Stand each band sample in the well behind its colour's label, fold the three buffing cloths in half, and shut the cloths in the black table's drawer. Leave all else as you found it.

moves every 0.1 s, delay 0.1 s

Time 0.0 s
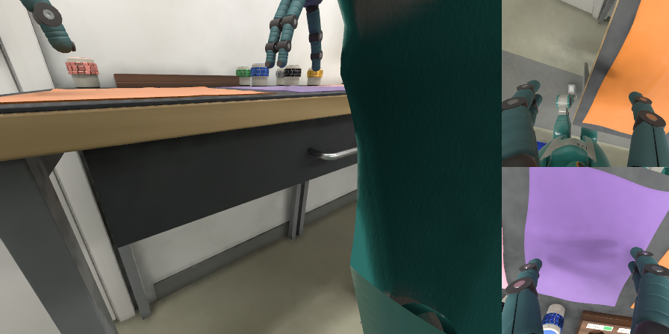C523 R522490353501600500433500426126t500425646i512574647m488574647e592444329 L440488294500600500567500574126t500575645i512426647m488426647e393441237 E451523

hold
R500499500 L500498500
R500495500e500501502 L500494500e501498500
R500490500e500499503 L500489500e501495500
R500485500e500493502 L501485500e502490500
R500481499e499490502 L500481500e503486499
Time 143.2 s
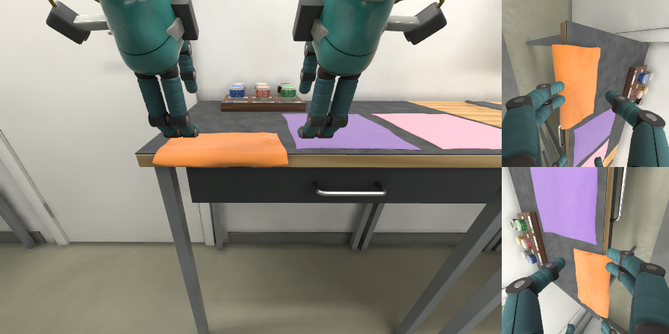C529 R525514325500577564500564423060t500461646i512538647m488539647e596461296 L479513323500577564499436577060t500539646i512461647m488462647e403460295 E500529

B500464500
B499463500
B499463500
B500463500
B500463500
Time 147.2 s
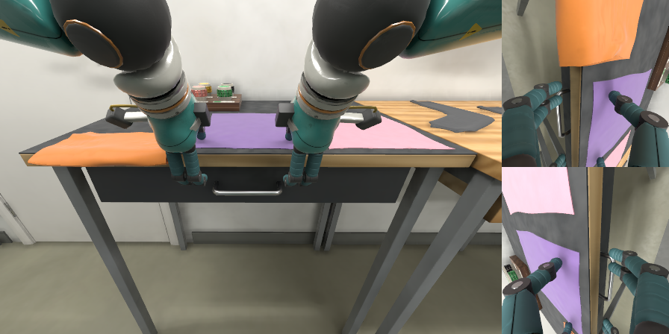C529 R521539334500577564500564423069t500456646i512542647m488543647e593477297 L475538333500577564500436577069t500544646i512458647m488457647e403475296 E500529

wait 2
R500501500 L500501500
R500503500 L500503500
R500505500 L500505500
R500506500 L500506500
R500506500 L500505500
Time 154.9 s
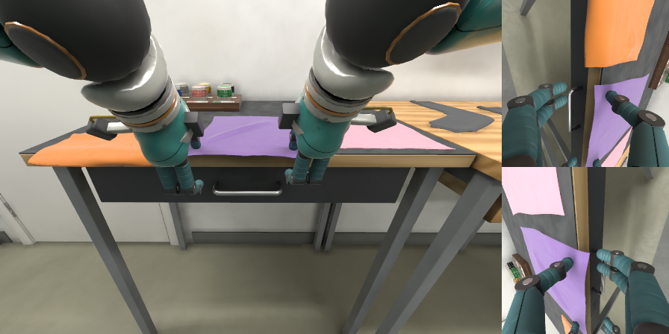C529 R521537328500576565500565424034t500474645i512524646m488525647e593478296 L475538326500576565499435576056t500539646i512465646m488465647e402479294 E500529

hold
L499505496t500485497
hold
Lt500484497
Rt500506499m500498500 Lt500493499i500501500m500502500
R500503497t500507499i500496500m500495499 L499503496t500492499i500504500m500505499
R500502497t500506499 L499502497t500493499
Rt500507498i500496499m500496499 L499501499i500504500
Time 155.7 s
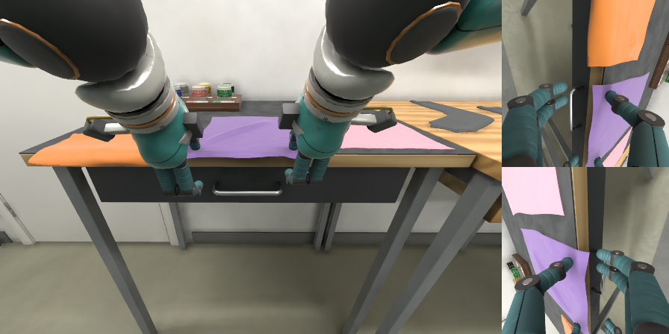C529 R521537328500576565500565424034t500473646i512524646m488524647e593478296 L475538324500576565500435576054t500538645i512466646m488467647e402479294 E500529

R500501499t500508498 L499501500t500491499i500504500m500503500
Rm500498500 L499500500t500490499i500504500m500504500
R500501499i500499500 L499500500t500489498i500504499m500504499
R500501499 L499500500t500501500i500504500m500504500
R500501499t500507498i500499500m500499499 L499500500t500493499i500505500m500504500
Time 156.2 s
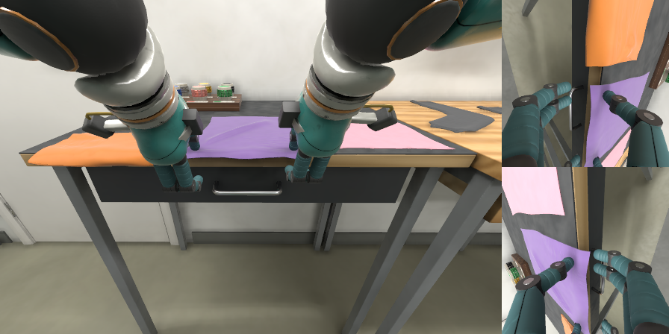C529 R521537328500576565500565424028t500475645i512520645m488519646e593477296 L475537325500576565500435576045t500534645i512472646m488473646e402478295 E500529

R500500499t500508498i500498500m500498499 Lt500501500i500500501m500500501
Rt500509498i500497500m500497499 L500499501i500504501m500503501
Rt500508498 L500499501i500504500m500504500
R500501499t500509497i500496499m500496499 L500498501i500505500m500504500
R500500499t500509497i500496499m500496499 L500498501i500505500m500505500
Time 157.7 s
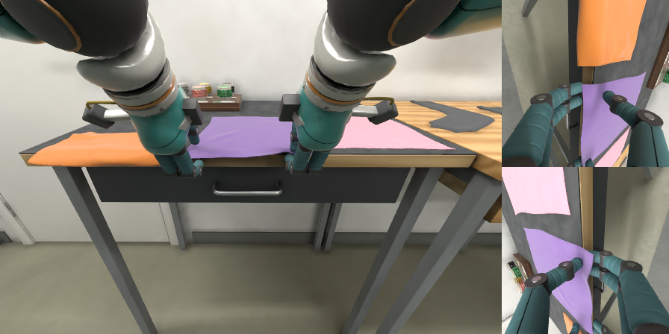C529 R523537327500576565499565424002t500488643i512508643m488507643e595478294 L476537325501577564500436577028t500535645i512490647m488489646e403479294 E500529

R500503498t500513495i500496499m500494499 L500500500i500504500m500505500
Rt500514494i500496499m500493498 Lt500498500i500502499m500502499
Rt500515493i500495498m500492497 Lt500488498i500508496m500507497
Rt500516492i500495498m500491496 Lt500496500i500505500m500505500
Rt500513495i500498500m500494498 Lt500496501i500503501m500503501
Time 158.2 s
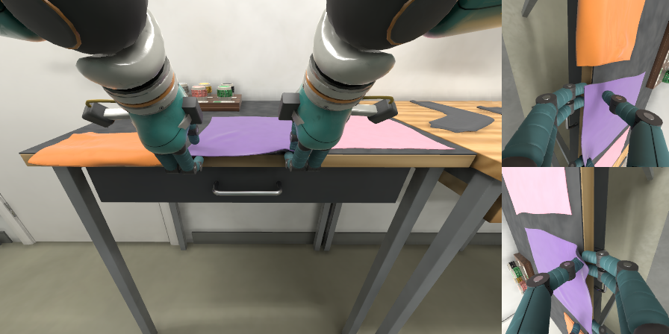C529 R521535329500576565500565424000t500489644i512503642m488506644e593476296 L474535326500577564500436577018t500532645i512497646m488495646e401476295 E500529

Rt500509497i500501501m500498500 Lt500498502m500502502
Rt500505499i500504502m500501501 Lt500496501m500502501
Rt500504499m500501501 Lt500495500m500502500
Rt500505499m500499500 Lt500494500
Rt500506498i500500501 Lt500494500
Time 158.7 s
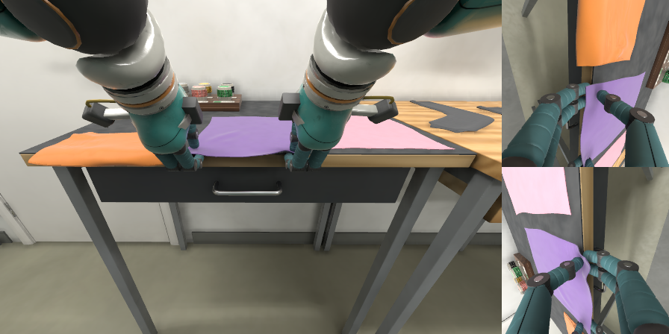C529 R521535328500576565500565424001t500489644i512506644m488507645e593476297 L474535326500577564500436577008t500525646i512500647m488499647e401476295 E500529

Rt500507498i500499500m500497499 Lt500494500
Rt500508497i500498500m500496499 Lt500494500
Rt500509496i500497498m500496498 Lt500494500
Rt500510496i500497499m500495498 Lt500493499
Rt500511496i500497499m500495498 Lt500488495i500508496m500507496
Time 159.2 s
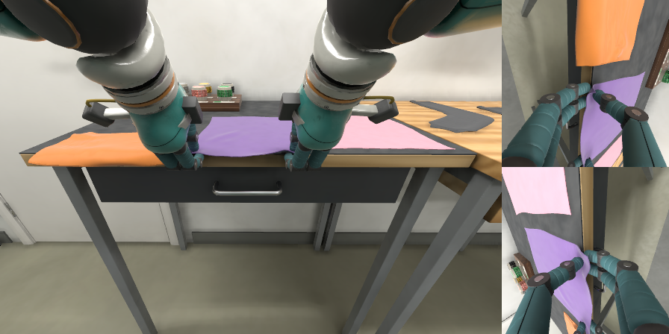C529 R521535328500576565500565424000t500489645i512505644m488507645e593476297 L474535327500577564500436577003t500519647i512499647m488500647e401476295 E500529

Rt500512495i500497499m500494497 Lt500478489i500516491m500515492
Lt500469483i500523486m500521487
Rt500513494i500497498m500493497 Lt500473486i500520488m500517490
Rt500514494i500496498m500493497 Lt500478489i500516491m500513492
Rt500515493m500492497 Lt500484493i500511494m500510495
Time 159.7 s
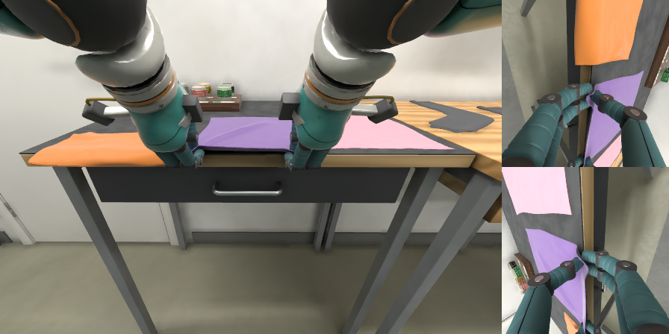C528 R521534328500576565500565424000t500489645i512503643m488506645e593476297 L475534327500576565500435576000t500515645i512503645m488503645e401476295 E500529

Rt500511496i500499500m500495498 Lt500488495i500507496m500507496
Rt500506498i500502501m500499500 Lt500492497i500504498m500504498
Rt500505499i500504502m500500501 Lt500496499i500502499m500501500
Ri500503501m500499500 Li500502499
Rt500507498i500501500m500497499
Rt500508497i500499499m500496498 Lt500494498m500502499
Rt500509496i500498499 Lt500493498i500504498m500503499
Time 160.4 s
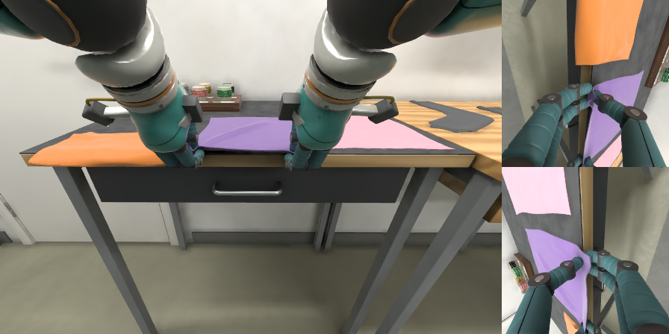C528 R521535328500576565500565424001t500489645i512506645m488507646e593476297 L475534327500576565500435576000t500515645i512502646m488503645e401476295 E500529

Rt500510496i500498499m500495498 Li500505498
Ri500497500m500495498 Lt500492497m500504498
Rt500511495i500497499m500494497 Lt500491497i500506497m500505498
Rt500512495i500497499 Lt500490496m500505497
Rt500513495i500497499m500493497 Lt500489496i500507496m500506497
Rt500513494i500497498m500493497 Li500508496m500507497
R501502498t500514494 L499501500t500487495m500507496
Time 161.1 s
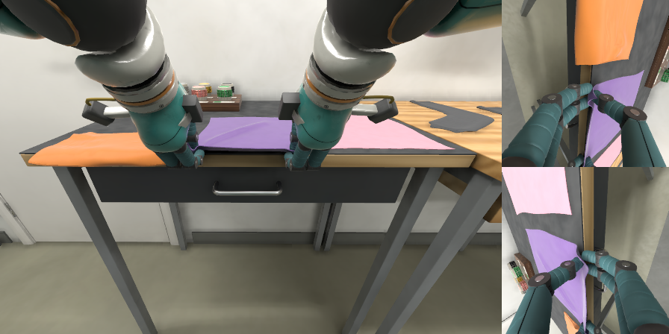C528 R521534328500576565500565424000t500489645i512503644m488506645e593476297 L475534327500576565500435576000t500515645i512502646m488503645e401476295 E500529

R501501497t500510497i500499500m500496499 L499499499t500491497i500505497m500504498
R500499496t500509497i500501501 L500497498t500493498i500503498m500503499
R500497494t500510496i500499500 L500496496t500494498
R499496493t500512495i500498499m500494498 L501495495t500493497i500504498m500504498
R499495495t500510495i500496498m500494497 L501495495t500492497
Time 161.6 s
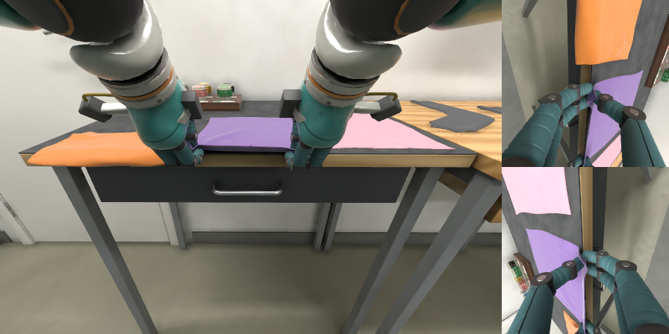C529 R521534327500577564500564423000t500492645i512504645m488505645e593476296 L475533325500577564500436577000t500515645i512502645m488502646e401476295 E500529

R499496495t500511495i500495498m500493497 L501496495i500505497m500505497
R499496495i500494498m500492497 L501496495t500491496i500506497m500506497
R500497496t500512494 L501497496t500490496m500507497
R500498497t500513494i500493497m500491496 L501498497t500489495i500507496m500507496
Rt500514493i500492497m500490496 Lm500508496
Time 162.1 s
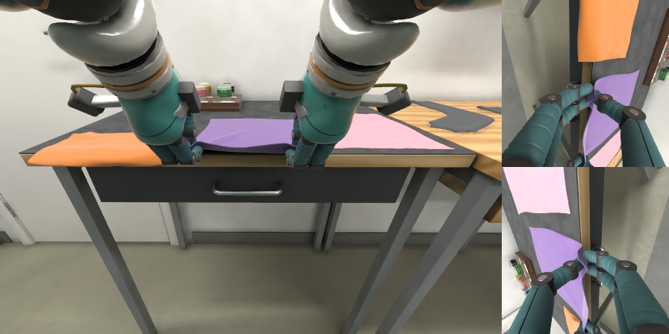C529 R521531324500577564500564423000t500493644i512504645m488505645e593475297 L475531323500577564500436577000t500514645i512503645m488502646e402475295 E500529

Ri500491496m500489495 Lt500488495i500508496
Rt500515492 Lt500487494m500509495
Rt500516492i500490496m500488495 Lt500486494i500509496m500510495
Rt500516491i500489495m500487494 Lt500485493i500509495
Rt500517491 Li500510495m500511494
Rt500518490i500488494m500486493 Lt500484492i500510494
Rt500519489m500485493 Lt500483492i500511494m500512493
Ri500487494 Lm500513493
Rt500520488i500487493m500484492 Lt500482491i500512493
R500500499t500521488i500486493 L500500498499500500500t500481491m500514492
R500499496498500499500t500522487m500483491 L500499496t500481490i500513492
R500498493497499499500i500485492 L500498493497500500500t500480490m500515491
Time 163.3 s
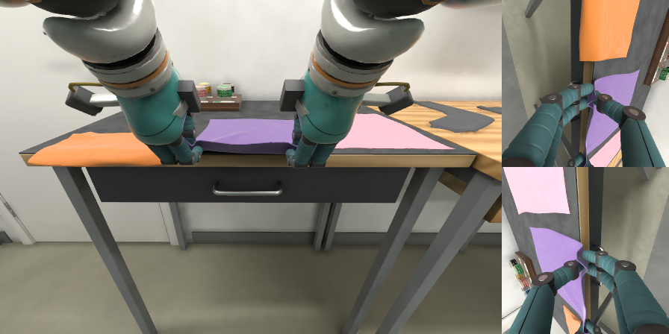C529 R521531324500577564500564423000t500494644i512503645m488505645e593475297 L475531322500577563500437577000t500513644i512504645m488502645e402475295 E500529

R500497490496499500500t500523486i500484492m500482491 L500497490495500500500i500514492m500516491
R501497487495500500500t500523485i500484491m500481490 L500497487494500500500t500479489
R501497486494500499500t500524485i500483491 L500497485494500500500t500478488i500515491m500517490
R501497486492500499500t500525484m500480489 L500497485493500500500
R501498486491500500500i500483490e501492501 L500497485491500500500t500477487i500516490m500518489e501493501
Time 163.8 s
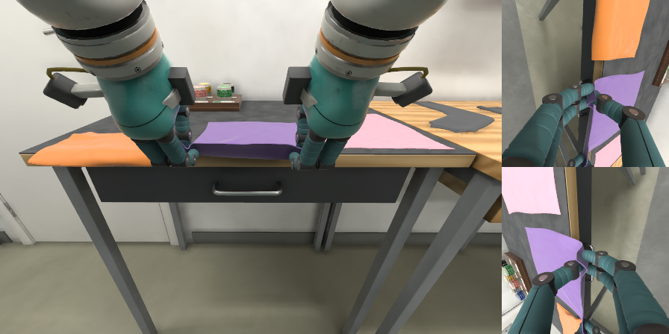C529 R520530317500583556501556417000t500494644i512503645m488505645e593474297 L475529315500583556500444583000t500513644i512504645m488502645e402474295 E500529

R501498486491500500500 L500497485491499500500e500493501
R500497485491500500500 L500497485491499500500t500476486i500517489m500519488e500494501
R500497485491500499500 L500498485491500500500
R501498485491500499500 L499498485491500500500
R501498486491500500500 L499497485491500500500
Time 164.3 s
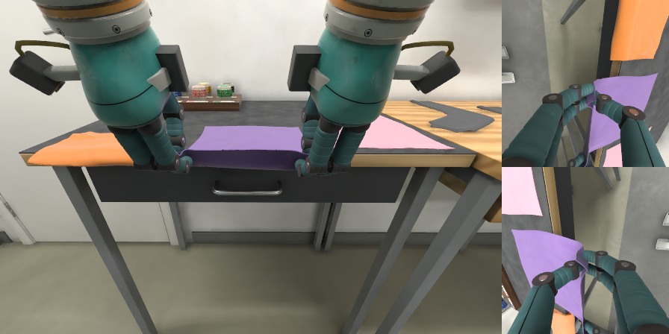C529 R520528309500591542501542409000t500494644i512503644m488505645e593471298 L475528307500591541499459591000t500512643i512505644m488503645e402471296 E500529

R501499486491500500500 L500498485491500500500
R501499487492500500500 L500499487492500500500
R501499489493500499500 L500499489493500500500
R501499492495500499500i500483491 L499500492495500501500
R500500496496500500500 L499500495497500501500
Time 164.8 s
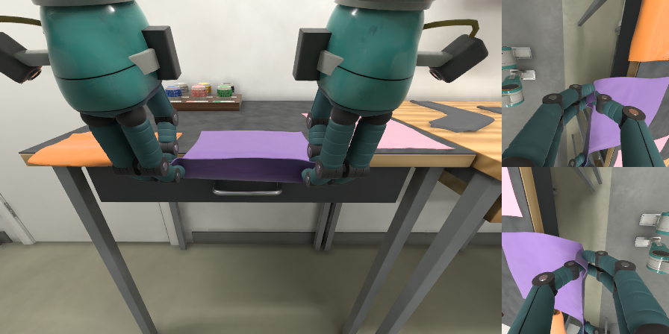C529 R521528301500596528501528404000t500494644i512503644m488505645e593470297 L475527299500596528499472596000t500512643i512505644m488503645e402470296 E500529

R500498499 L500498499
R501495501 L500495502
R501491504 L500490505
R501487507 L500486507
R501484510 L500484509
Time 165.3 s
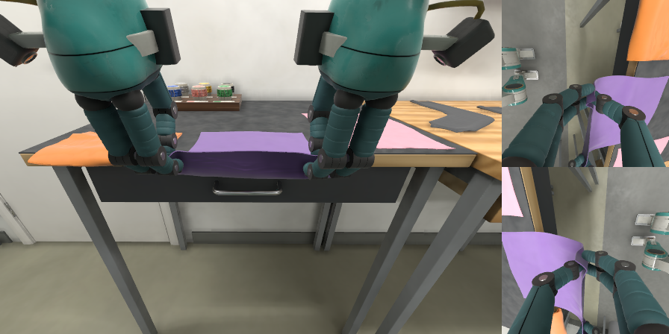C529 R521525302500597526501526403000t500494644i512503644m488505645e594469297 L476524300500597526500474597000t500512643i512505644m488503645e402469296 E500529

R501482511 L500482512
R501482513499500500500 L500482514499500500500
R501483514498500499500 L501483516497500500500
R501484516497500499500 L501485517496500500500
R501485518496500500500e501488499 L500486518496500500500e500489500
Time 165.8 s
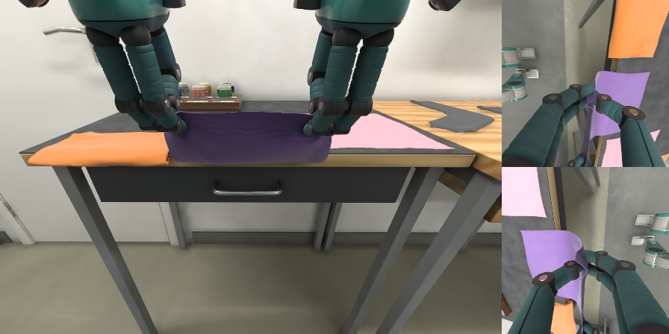C529 R521515309500597523501523403000t500494644i512503644m488505645e594463297 L476514307500597523500477597000t500512643i512505644m488503645e402463296 E500529

R501488519496500500500 L500488519496500500500
R501490520496500500500 L501489521496499500500
R501493521494500500500 L501493522495499500500
R501496522493500500500 L501496523494500500500
R501497523492500500500 L501497524493500500500
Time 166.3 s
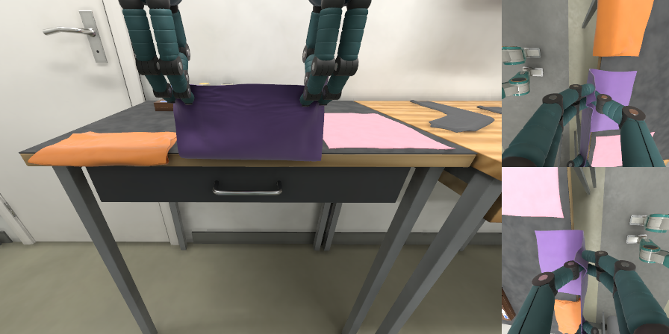C529 R522509320500599512501512401000t500494644i512503644m488504645e593459298 L476509319500599513499487599000t500512643i512505644m488503645e404459297 E500529

R501498523492500500500 L502497524493500500500
R501500523492500499500 L502499523493500500500
R501502523492500499500 L502502523492500500500
R500506522492500500500 L501506522492500500500
R501510520492500500500 L501510521491500500500t500476487
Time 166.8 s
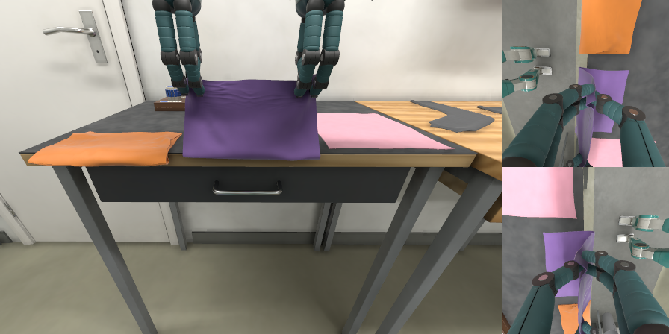C529 R523509331500600498500498400000t500494644i512503644m488504645e588460300 L477509330500600499499501600000t500512643i512505644m488503645e409460300 E500529

R501514519491500500500 L501513520491500500500
R500515518492500500500m500481490 L502515518491500500500
R500516516493500500500 L501517516492500500500
R501517515493499500500 L501518515493500500500
R501519513494500500500 L501519513494500500500
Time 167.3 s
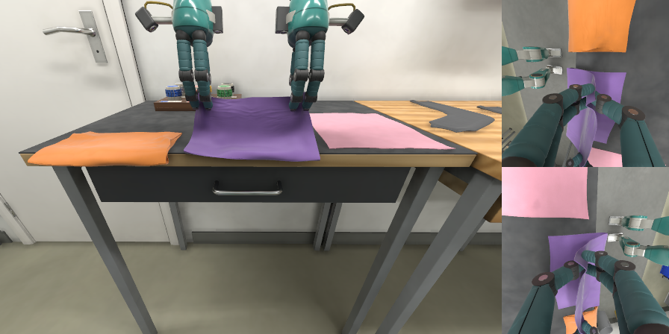C529 R523517341500598482501482402000t500494644i512503644m488504645e580464303 L478516340500598482500518598000t500512643i512505644m488503645e419464303 E500529

R500520511494500499500 L501520511495500500500
R500519508496500499500 L501519508496500500500
R500515506498500500500 L501515506
R500511504 L501511504
R500507502 L500507503500500500500
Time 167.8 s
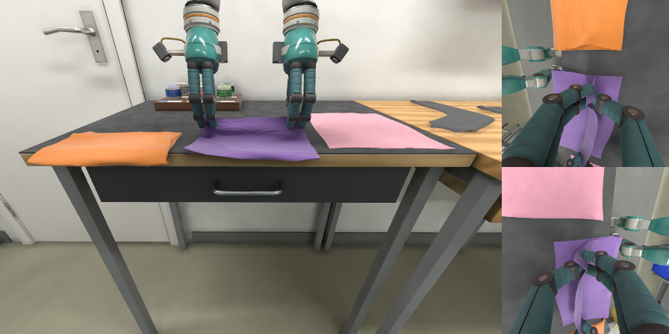C529 R526529344500596474500474404000t500494644i512503644m488504645e573471302 L481528343500597474501526597000t500511643i512505644m488503645e429471304 E500529

L500504501
hold
L500500500
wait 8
R500500501t500523486i500485492m500483491 Lt500478488i500514491m500517490
Rt500513493i500493497m500491496 L500500501t500486494i500503497m500506496
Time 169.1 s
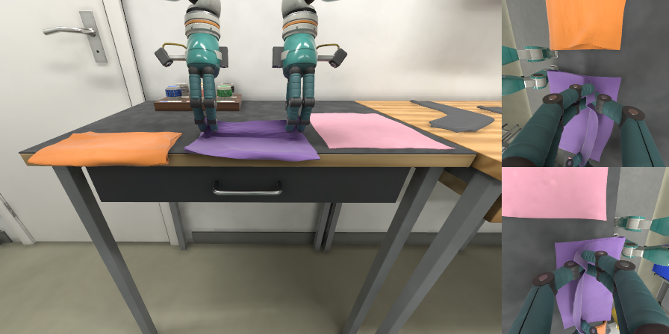C529 R524528346500597474501474403000t500494644i512503644m488504645e571470304 L479527345500597474500526597000t500511643i512505644m488503645e428470305 E500529

R500500501t500497499i500506501m500504500 Lt500498500i500487502m500490501
R500500501t500491501i500511502m500510501 L500500501t500504502i500481503m500484502
Rt500490502i500513503m500511502 Li500480503m500483502
Rt500492502 Lt500506502i500485502m500486501
Rt500497501i500504501m500503501 Lt500502501i500495501m500495501
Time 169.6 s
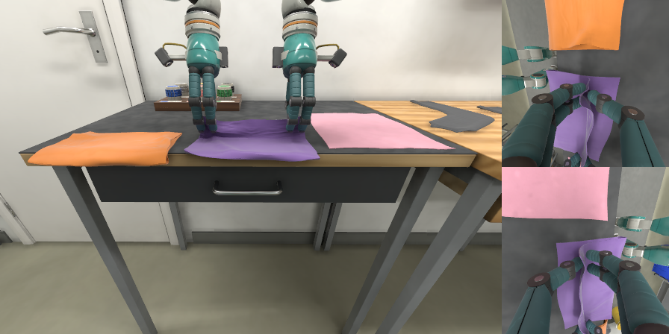C529 R524528346500597474501474403007t500487645i512511646m488511646e571470304 L478527345500597474500526597006t500513645i512490646m488490646e428470305 E500529

Rt500497500i500503500m500503500 Lt500503500i500497500m500497500
R499500501
R499499501t500497500i500503500m500503500 L500499501t500504500i500497500m500497500
R500498501t500496500i500504500m500504500 L500498502t500504500i500497500m500496500
R500498501 Lt500504500i500497500m500496500
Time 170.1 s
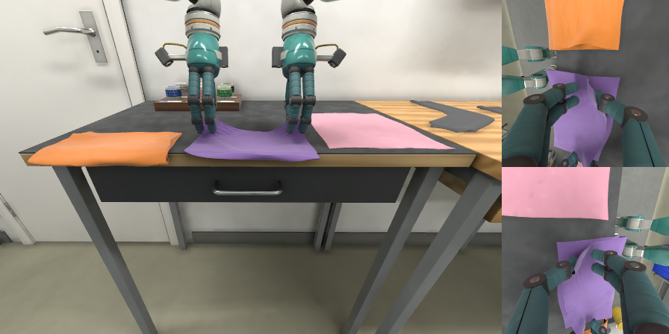C529 R524528346500597474501474403018t500482646i512517647m488517647e570470305 L478527345500597474500526597018t500518645i512482647m488483647e428470305 E500529

R500497501t500495500i500505500m500505500 L501497501t500505500i500496500m500495500
R500496501t500497500i500503500 L500495501
R500494501t500494500i500506500m500506500 L500494501t500505500i500494500m500495500
R500493500t500497500i500503500m500503500 L500493500i500496500
R501492500t500494500i500507500m500506500 L500491499t500506500i500494500m500494500
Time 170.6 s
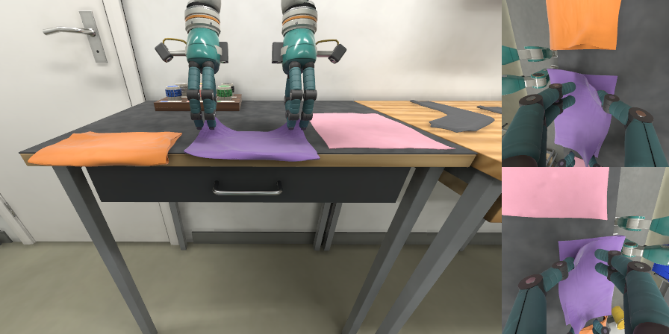C529 R524526347500597474501474403029t500476646i512522647m488523647e570469305 L479525346500597474500526597030t500524646i512477647m488477647e429469305 E500529

R501491499t500497500i500503500m500503500 L500490499t500503500i500497500m500497500
R500488498t500493500i500507500m500507500 L500489498t500506500i500494500m500494500
R500487497t500497500i500503500m500503500 L500487497t500503500i500496500m500497500
R500486495t500493500i500507500m500507500 L500486495t500507500i500493500m500493500
R501485493t500497500i500503500m500503500 L500485494t500503500i500497500m500497500
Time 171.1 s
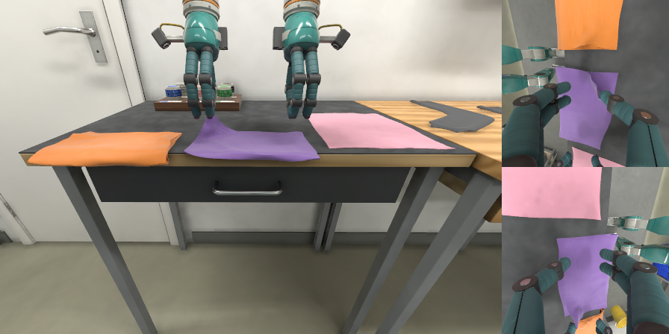C529 R524520346500597474501474403044t500469646i512530647m488530647e571466305 L479519345500597474500526597044t500531646i512470647m488470647e428466305 E500529

R501486493t500493500i500507500m500507500 L500486493t500507500i500493500m500493500
R501488493e505489499 L500488493i500495500e495489500
R500493495 L500493495e496490499
hold
R500501500
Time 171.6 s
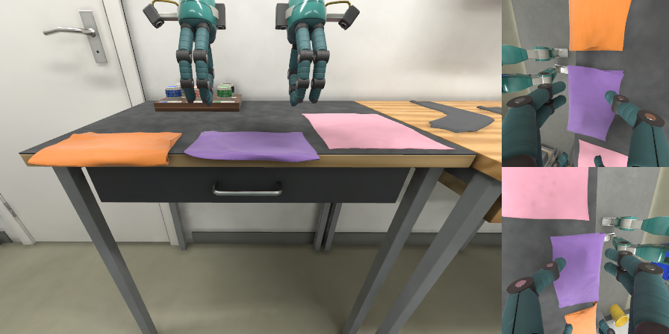C529 R524513343500597474501474403058t500462646i512537647m488537647e574462304 L479513342500597474500526597058t500538646i512463647m488463647e425462305 E500529

Rm500501500
Rt500496500i500504500m500504500 Lt500504500i500496500m500496500
R500500499502500500500t500495500i500506500m500506500 L499500499501500500500t500505500i500495500m500495500
R500500497504500500500 L499500497504500500500
R500500495507500500500 L499500495507500500500i500497500
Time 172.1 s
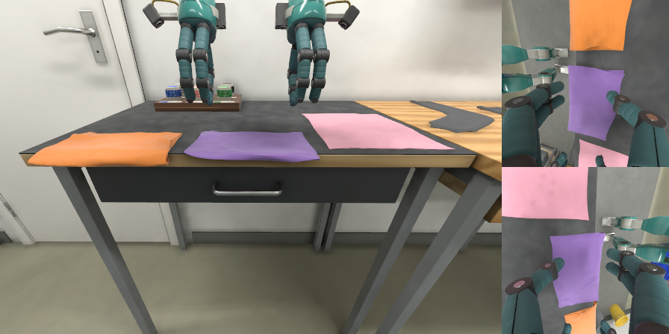C529 R524514342500597476501476403066t500458646i512541647m488541647e576462304 L479513341500597476500524597066t500542646i512459647m488459647e424462304 E500529

R500500492510500500500 L499500493510500500500
R500500491513500500500 L498500491513500500500
R500500490515500500500 L498500490515500500500
R500500489516500501500 L498500489516500500500
R501501489516500501500 L498501489516500500500
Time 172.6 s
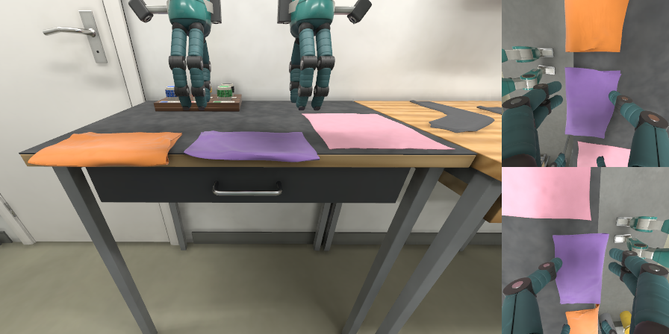C529 R524514339501600496501496400069t500457646i512543647m488543647e584460301 L478513338500600496500504600069t500544646i512457647m488458647e414460302 E500529

R501501489515500501500 L498501489515500500500
R500501489515501500500 L498501489515500500500
R500501490515501500500 L498501489515500500500
R500501490516500501500 L498501489515500500500
R500501489516500501500 L498501490515500500500
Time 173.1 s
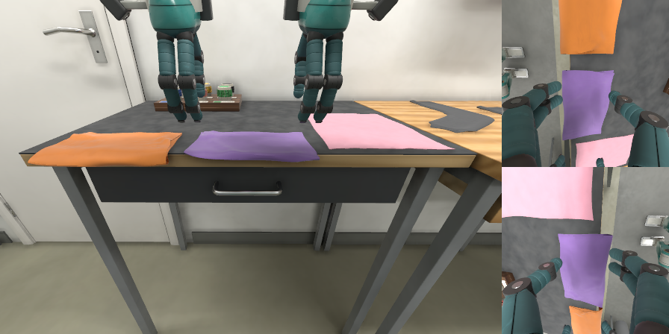C529 R524514334501597525500525403070t500457646i512543647m488543647e593459297 L477514333500597525500475597069t500544646i512457647m488458647e405459298 E500529

R500501489515500500500 L498501490515500500500
R500501490515500500500 L498501489516500500500
R500501490515500500500e503501499 L498501489515500500500
R501501491514500500500 L498502490514500500500
R500501492512500501500 L498501493512500501500
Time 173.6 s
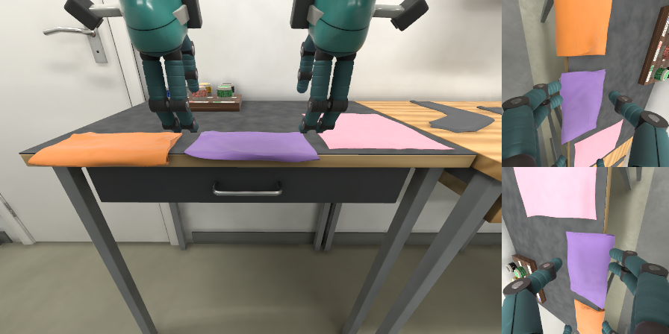C529 R525517327501585553500553415070t500456646i512543647m488543647e598462294 L477516327500585553500447585069t500544646i512457647m488458647e403463296 E500529

R500501494508500501500 L499501495508500500500
R500500497505500500500 L500500497505500500500
R500500499 L500500498
hold
R500500500500500500500
